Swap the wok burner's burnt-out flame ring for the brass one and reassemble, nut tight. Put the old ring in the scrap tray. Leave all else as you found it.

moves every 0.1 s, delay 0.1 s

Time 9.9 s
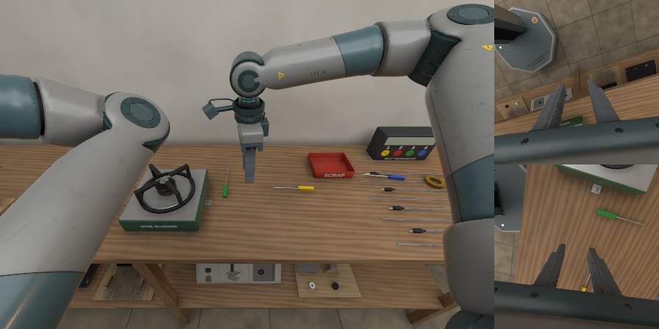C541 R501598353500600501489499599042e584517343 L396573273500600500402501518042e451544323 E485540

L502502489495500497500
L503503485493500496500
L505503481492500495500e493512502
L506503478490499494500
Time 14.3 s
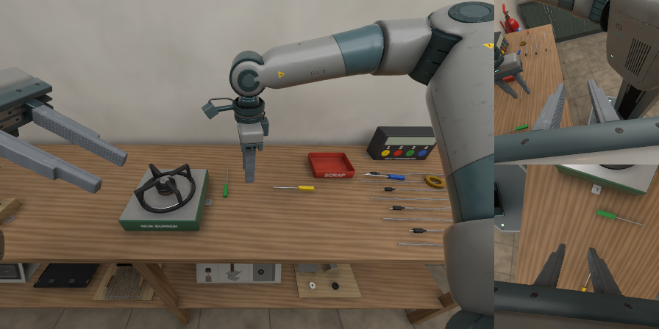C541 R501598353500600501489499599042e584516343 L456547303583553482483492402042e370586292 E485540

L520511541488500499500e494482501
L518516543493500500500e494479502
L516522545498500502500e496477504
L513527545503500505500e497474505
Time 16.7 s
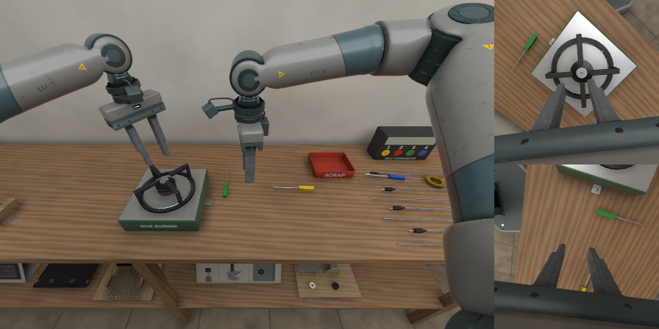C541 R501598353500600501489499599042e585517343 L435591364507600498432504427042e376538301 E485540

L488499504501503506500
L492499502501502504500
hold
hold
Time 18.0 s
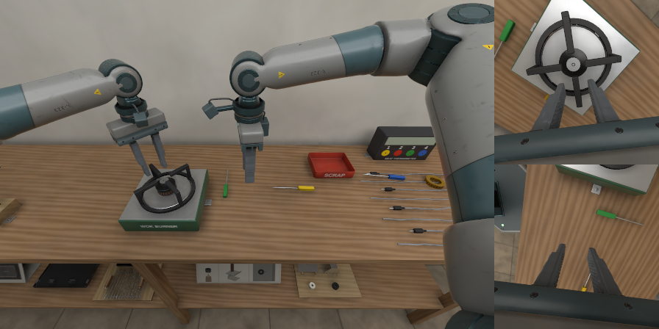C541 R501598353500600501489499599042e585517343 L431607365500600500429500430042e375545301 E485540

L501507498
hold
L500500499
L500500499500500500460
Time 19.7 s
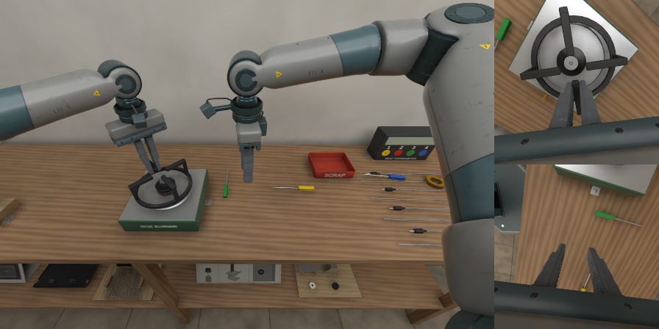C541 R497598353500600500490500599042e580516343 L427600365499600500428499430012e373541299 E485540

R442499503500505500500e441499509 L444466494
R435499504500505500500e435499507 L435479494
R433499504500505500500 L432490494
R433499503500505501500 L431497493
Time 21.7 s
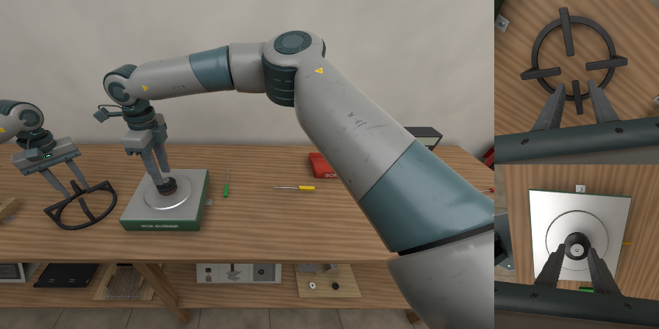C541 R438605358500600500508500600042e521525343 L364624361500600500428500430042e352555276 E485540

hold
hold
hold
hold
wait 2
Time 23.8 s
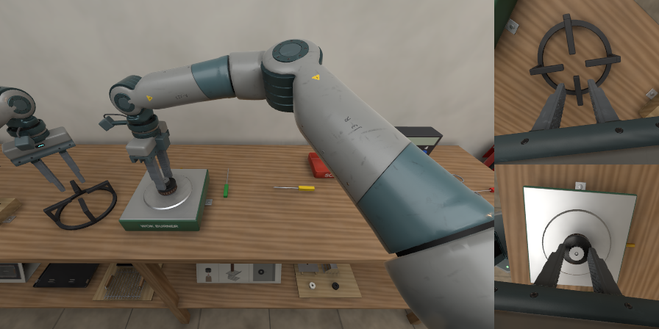C541 R438611359500600500508500600042e521529344 L364615361500600500428500430042e352551276 E485540

R501499499500500500460
R501499499500500500460
R501499499500500500460
hold
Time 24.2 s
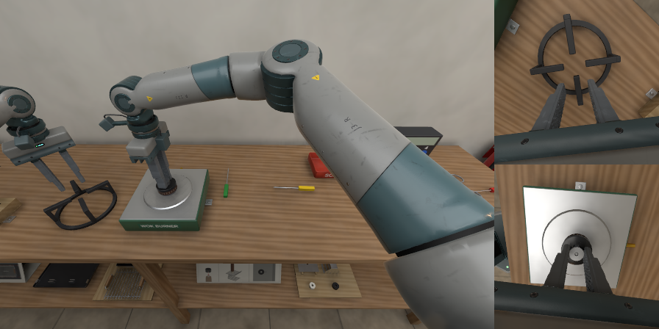C541 R438611359500600500508500600024e521529344 L364615361500600500428500430042e352551276 E485540

hold
hold
R501499499500489501500e498501500
R501499499500477501500
R502499499500459500500
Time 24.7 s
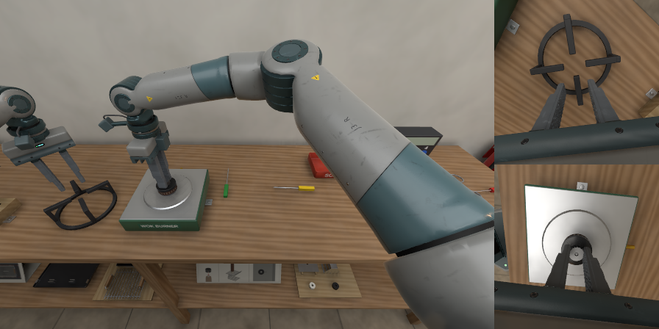C541 R438611359500600500499500600023e521529344 L364616361500600500428500430042e352551276 E485540

R502499499500445500500
R502499499500436500500
R502498499500433500500
R502498499500432500500
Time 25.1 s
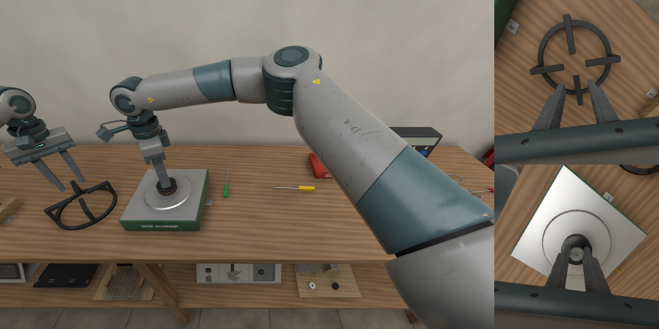C541 R438611358500600500438500578023e522532345 L364616361500600500428500430042e352551276 E485540

R501498499500432500500
R501498500500431500500
R501498500500431500500e498510501
R501498500500432500500
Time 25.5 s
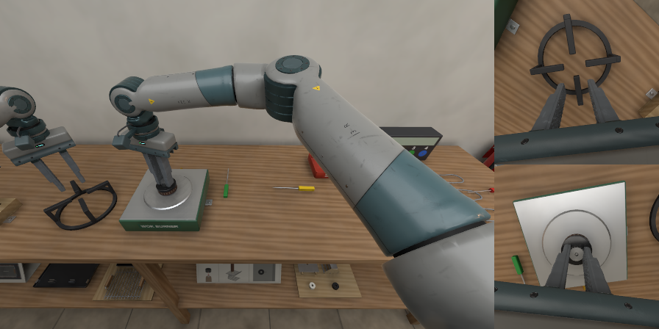C541 R438611358500600500401500512023e522536346 L364616361500600500428500430042e352551276 E485540

R501498500500432500500
R501498500500432500500
R501498500500435500500
R501498500500453500500
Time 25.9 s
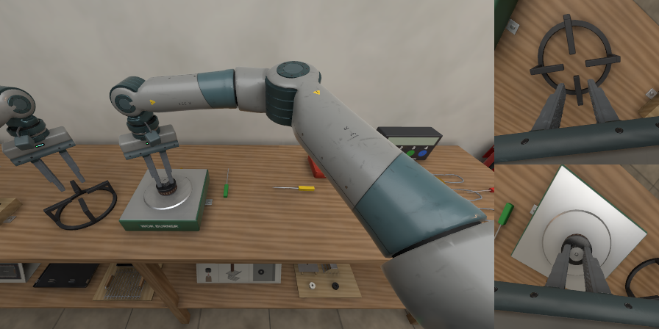C541 R438611359500600500420500440023e523538347 L364616361500600500428500430042e352551276 E485540

R501499500500474500500
hold
hold
R501499499500499500500
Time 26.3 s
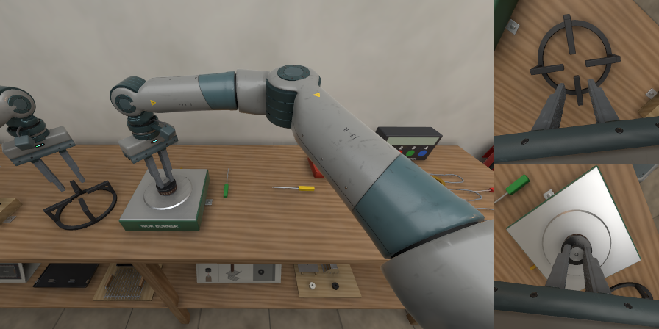C541 R438611359500600500436500423023e523539347 L364616361500600500428500430042e352551276 E485540

L501499499
hold
R501499499500513500510
R501499499500535500508e496496498
R501499500500555500500
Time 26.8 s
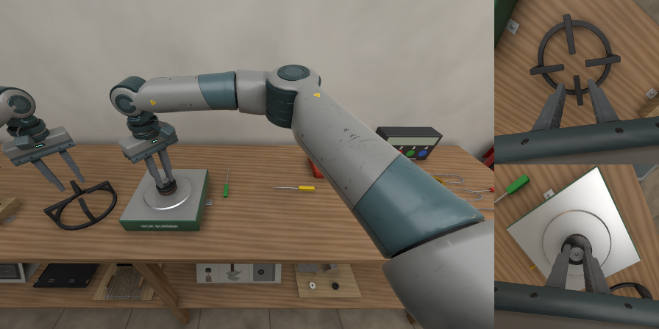C541 R438611359500600500431500428032e523538347 L364616361500600500428500430042e352551276 E485540

R501498499500567500500
R501498499500571500500
R501498499500573500500
R501499499500574500500e497490496
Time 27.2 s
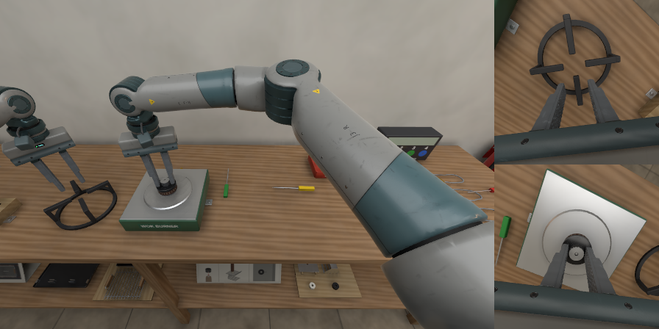C541 R438611359501600500400501493031e522536346 L364616361500600500428500430042e352551276 E485540

R502499499500574500500
R501499499500574501500
R502499499500573501500
R502499499500573500500
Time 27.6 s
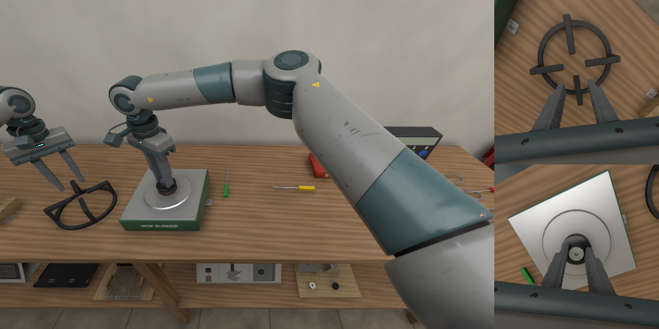C541 R438611359500600500428500569031e522532345 L364615361500600500428500430042e352551276 E485540

R502499499500574500500
R501498499500574500500
R501499499500574500500
R501499499500573500500e494487494
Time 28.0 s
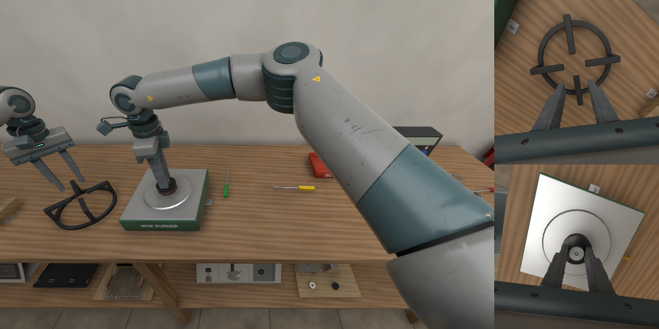C541 R438611359500600500503500600031e521528344 L364615361500600500428500430042e352551276 E485540

R501499499501573500500
R501498499501574500500
R501499499500574500500
R502499499500574500500
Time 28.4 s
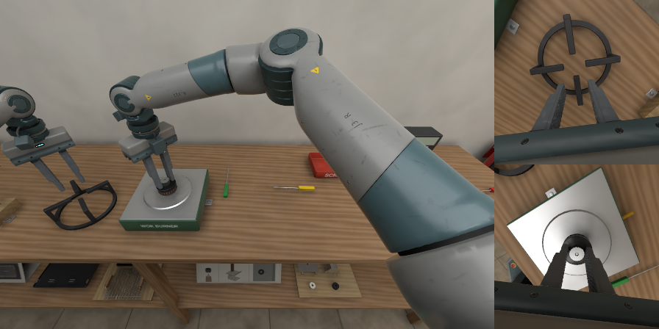C541 R438611358500600500576500565031e520523342 L364615361500600500428500430042e352551276 E485540

R502499499500574500500
R502498499500573500500
R501498499500573500500
R501498499500573500500e488483488
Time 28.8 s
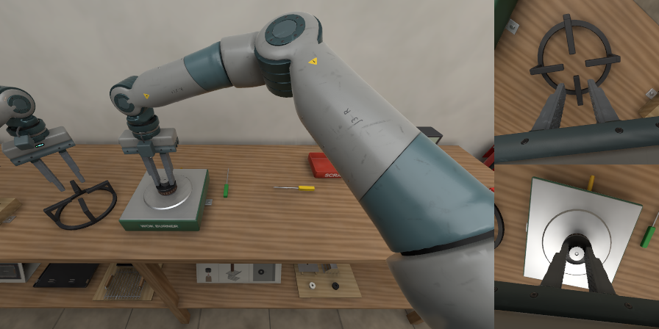C541 R438611358500600500599500487031e518518339 L364616361500600500428500430042e352551276 E485540

R501499499500574500500
R501499500501549500500
R501499499500505500500
R502499500500464500488
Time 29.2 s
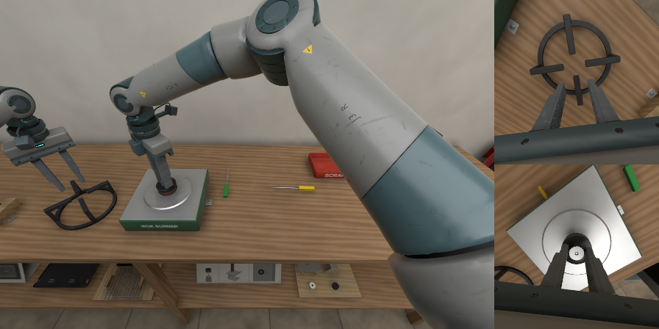C541 R438611359500600500568500426031e515513336 L364616361500600500428500430042e352551276 E485540

R502499500500439500500
R502499500500430500500
R502499500500427500500
R502499500500426500495
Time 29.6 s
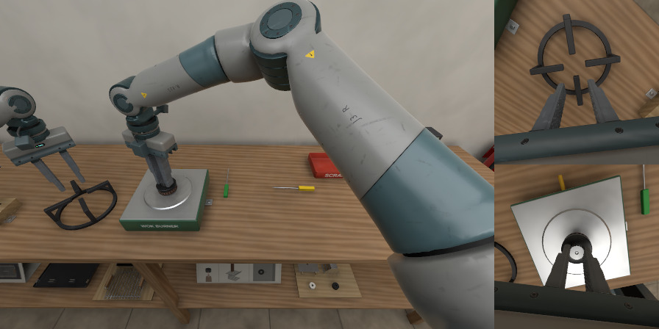C541 R438611358500600500598500481024e518518339 L364616361500600500428500430042e352551276 E485540

R501499501500426500500
R501499501500426501500
R501499500500426501500
R500499500500426501500
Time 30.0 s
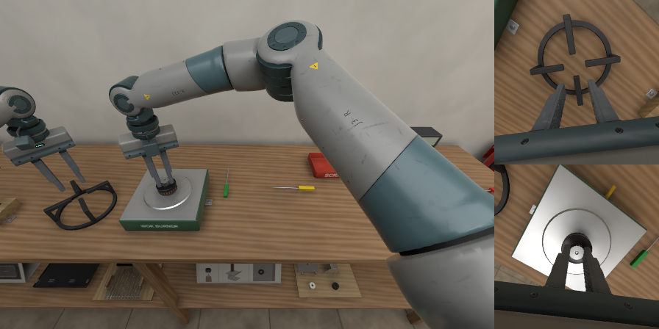C541 R438611358500600500580500560024e520524342 L364616361500600500428500430042e352551276 E485540

R500499500500426501500e501516505
R500499500500426501500
R500499499500426501500
R500499499499426501500
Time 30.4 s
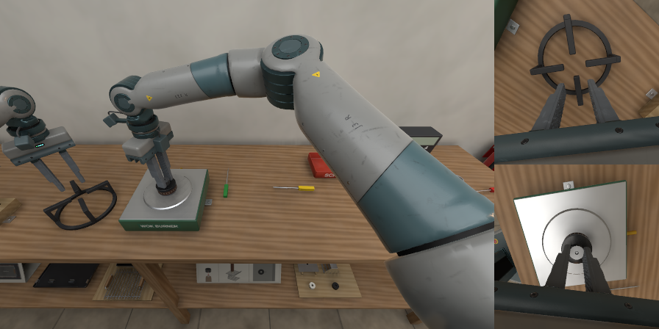C541 R438611359500600500509500600024e521528344 L364615361500600500428500430042e352551276 E485540

R500499499499426500500
R500499498499426500500
R500499498499426500500e498512502
R500499498499426500500
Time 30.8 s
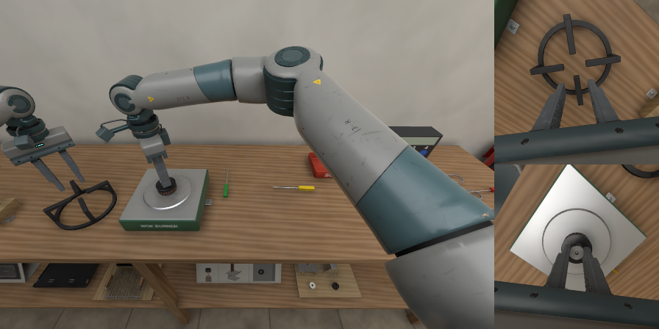C541 R438611359500600500432500574024e522532345 L364615361500600500428500430042e352551276 E485540

R500499497499426500500
R500499497499426500500
R501499497499426500500
R501499497499426500500
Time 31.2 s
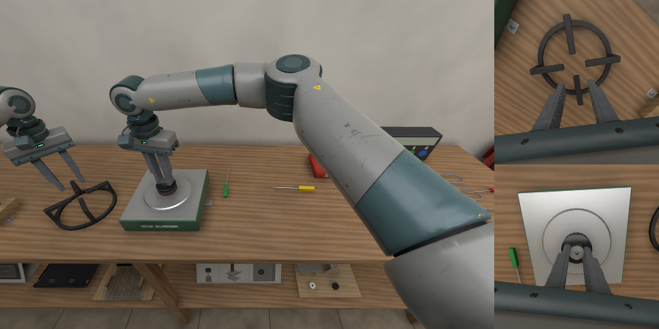C541 R438611359500600501400500499024e523536346 L364616361500600500428500430042e352551276 E485540

R501499497499426500500
R502499497500438500500
R502499497500460500500
hold
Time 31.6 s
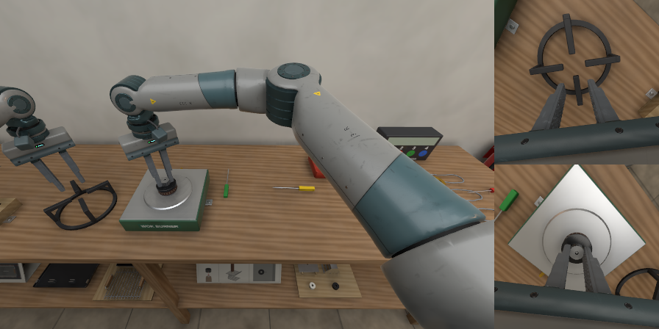C541 R438611359500600501428500430024e523539347 L364616361500600500428500430042e352551276 E485540

hold
hold
hold
R502499499500500500500
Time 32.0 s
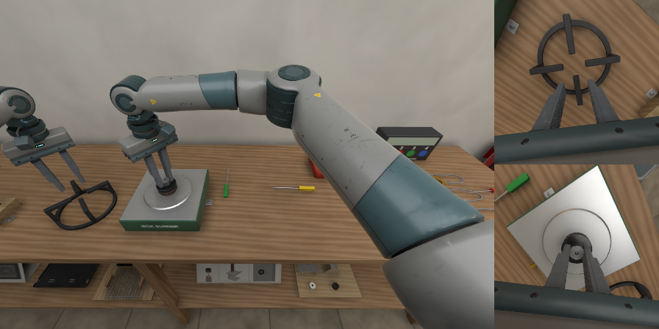C541 R438611359499600500436500423024e523539347 L364616361500600500428500430042e352551276 E485540

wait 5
R502499499
hold
R502499499500500500510
R502499499500515499508
R503499498500537499500
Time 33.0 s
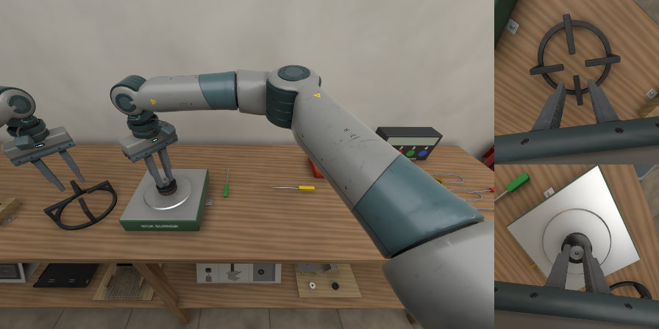C541 R438611359500600500436500423034e523539347 L364616361500600500428500430042e352551276 E485540

R502499498500557500500
R501499498500568500500
R501499498500572500500
R501499499500573500500
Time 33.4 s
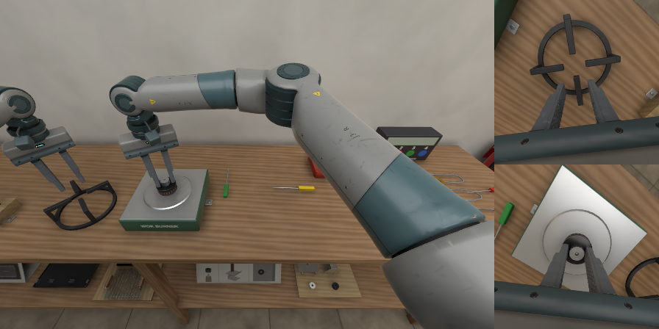C541 R438611359500600500403500475032e523537346 L364616361500600500428500430042e352551276 E485540

R501499499500573500500e497492497
R501499499500574501500
R501498499500574501500
R502499499500574500500
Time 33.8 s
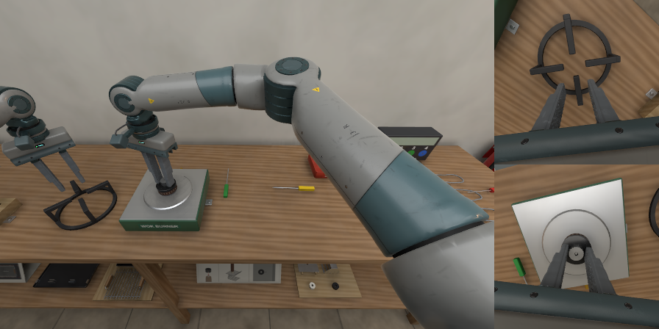C541 R438611359500600500416500555032e522534346 L364616361500600500428500430042e352551276 E485540

R502498499500574500500
R502499499500573500500
R501499499500573500500e495490496
R501499499500573500500
